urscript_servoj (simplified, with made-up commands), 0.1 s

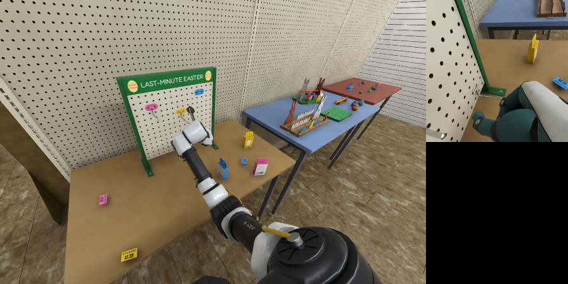R joints 37 15 85 -19 -86 106, 615 -434 960, 67 4 -74, -14 -97 -17, 0, tips 46 45 118, 19 32 78, 5 40 64, -10 38 59, -22 38 54. Torso joints 324. Base. Head -41 35. Camera 85 -62 1438, 59 -53 -61, -65 -76 3
servoj([0.6390, 0.2644, 1.4872, -0.3293, -1.4998, 1.8578])
rq_move(255)
set_thumb([0.046, 0.045, 0.118])
set_index([0.019, 0.032, 0.078])
set_middle([0.005, 0.040, 0.064])
set_ring([-0.010, 0.038, 0.059])
set_little([-0.022, 0.038, 0.054])
set_torso([0.324])
set_base([0.000, 0.000, 0.0000])
set_head([-0.7102, 0.6113])

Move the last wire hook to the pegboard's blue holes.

servoj([0.5766, 0.3235, 1.3949, -0.2747, -1.3672, 1.9073])
set_middle([0.005, 0.040, 0.065])
set_base([0.000, 0.000, 0.0001])
